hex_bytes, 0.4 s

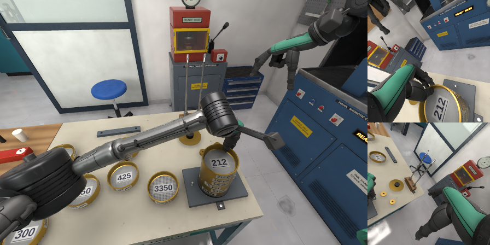R 275 214 440, 1 100 -1, -64 1 77, 96, tips 15 -12 123, 24 105 124, 6 106 125, -10 40 66, -21 39 60. L 141 367 292, 1 100 0, -57 1 -82, 0, tips 15 -40 124, 24 -52 125, 6 -52 125, -10 -43 56, -22 -42 51. Base. Camera 1322, 1 67 74, 100 -2 0

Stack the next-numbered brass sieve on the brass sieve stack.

8008008008008008000008008008008008008008008008008008008008008008008067E5814800800800FFE7EE8DE8558117A581C8047A1829800800800800800800800800800
